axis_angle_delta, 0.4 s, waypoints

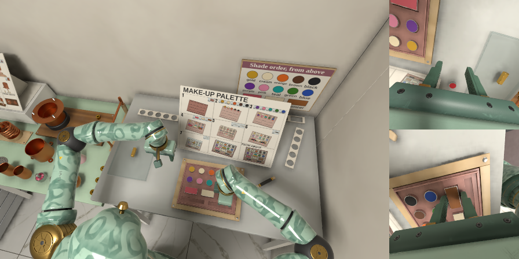R 485 -191 30, -1 0 -100, -99 -16 1, 30. L 540 86 82, 0 0 -100, -19 98 0, 50. Base. Camera 240 -207 935, 47 22 -86, 35 -93 -5

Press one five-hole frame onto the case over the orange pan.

right position: 1.0 2.3 5.0; rotation: -0.45 -0.89 -0.06 0.1; gripper: 5.0
left position: 2.9 6.2 -0.4; rotation: 0.00 0.00 1.00 25.9
